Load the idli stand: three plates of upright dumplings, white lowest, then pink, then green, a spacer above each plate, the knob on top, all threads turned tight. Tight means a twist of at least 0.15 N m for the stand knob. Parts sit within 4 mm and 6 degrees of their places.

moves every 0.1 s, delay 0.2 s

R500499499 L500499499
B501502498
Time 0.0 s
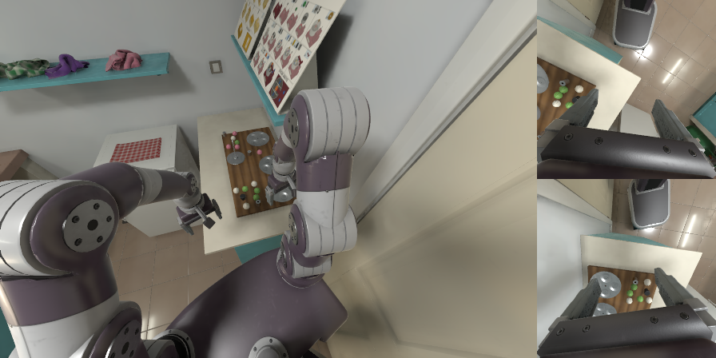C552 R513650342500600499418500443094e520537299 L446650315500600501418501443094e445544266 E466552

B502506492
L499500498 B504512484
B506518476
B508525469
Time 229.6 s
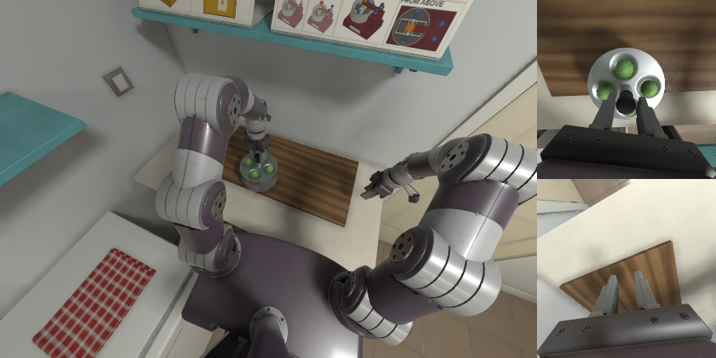C558 R599664334483598513439500420030e583556287 L491647368500600500586499450037e476548314 E518557

hold
L500500499501501500463
hold
L500499499500500500500
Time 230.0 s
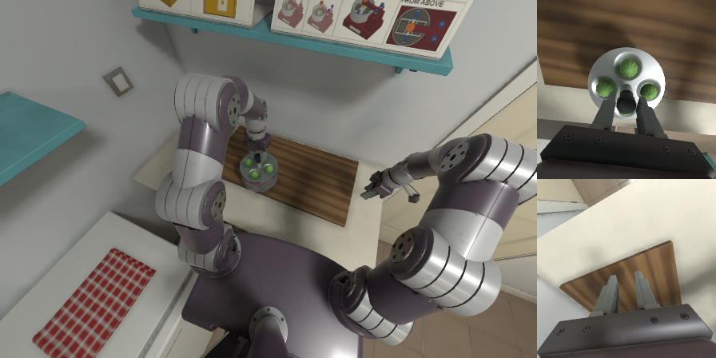C558 R599664334483598513439500420030e583556287 L491647368500600500589500455037e476548314 E518557

hold
hold
hold
L500499499500512500500
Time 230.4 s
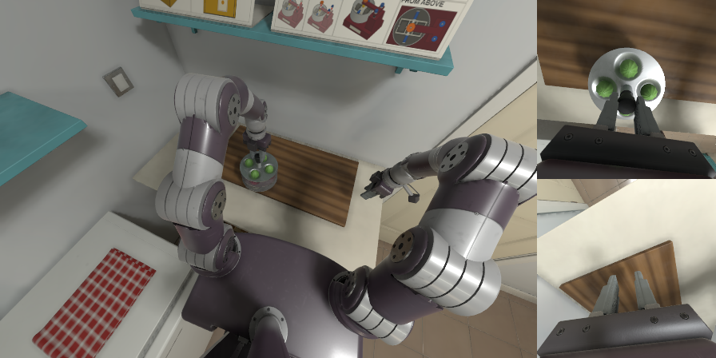C558 R599664334484598513439500420030e583556287 L491647368500600500589500455030e476548314 E518557

L500499499500525500500
L500499499500539500500
L500500499500548500500
L500500499500552500500
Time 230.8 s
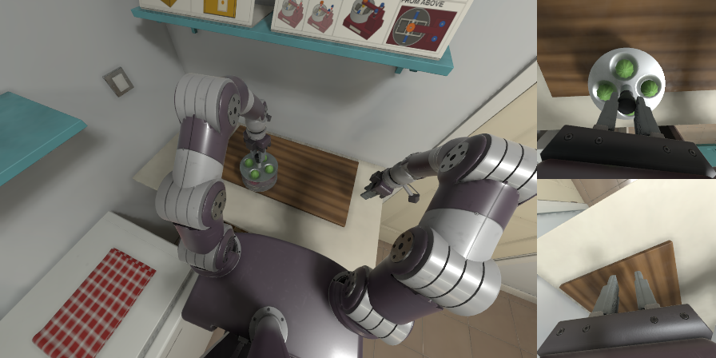C558 R599664334484598513439500420030e583556287 L491647368500600500570500428030e476548314 E518557

L500500499500553500500
L500500499500554500500
L500500499499554500500
L500500499499554499500
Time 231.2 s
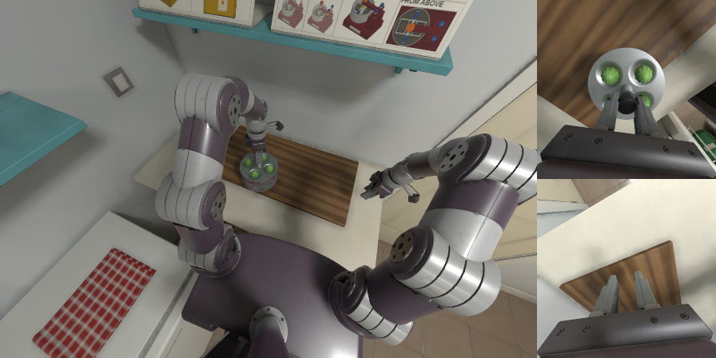C558 R599664334484598513439500420030e583556287 L491647368500600500501500400030e476548314 E518557

L500500499499553499500
L500500500499553500500
L500500500500553500500
L500500500500554500500
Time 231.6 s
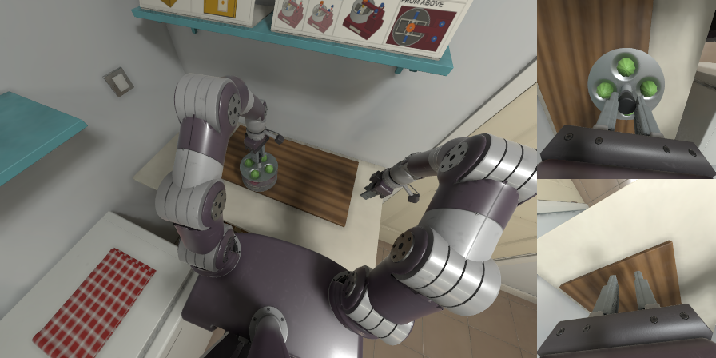C558 R599664334484598513439500420030e583556287 L491647368500600500431500428030e476548315 E518557

L500500500500553500500
L500500500500553500500
L500500500500554500500
L500500500500553500500
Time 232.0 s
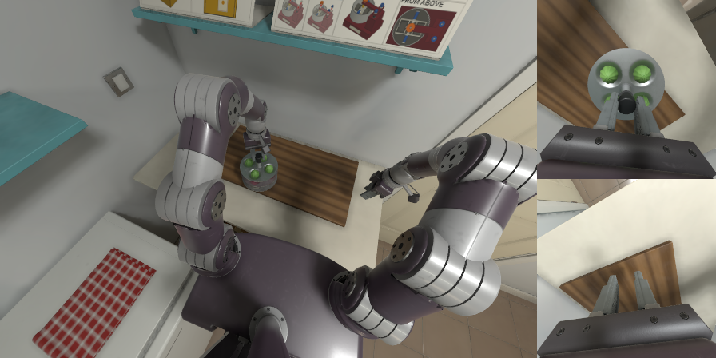C558 R599664334484598513439500420030e583556287 L491647368500600500400500498030e476548315 E518557

L500500500500553500500
L500500500500554500500
L501501500500554500500
L501501500500553500500
